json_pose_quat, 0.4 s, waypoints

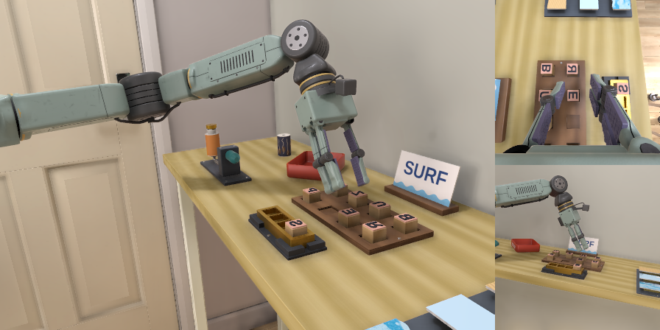R 732 -423 94, -15 -49 -86, -96 28 1, 42. Camera 247 -811 303, 57 77 -28, 79 -61 -7
{"arm": {"position": [0.732, -0.423, 0.094], "rotation": [0.218, 0.577, -0.771, 0.158], "gripper": 0.042}}

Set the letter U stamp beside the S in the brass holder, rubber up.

{"arm": {"position": [0.800, -0.436, 0.080], "rotation": [0.219, 0.579, -0.768, 0.164]}}
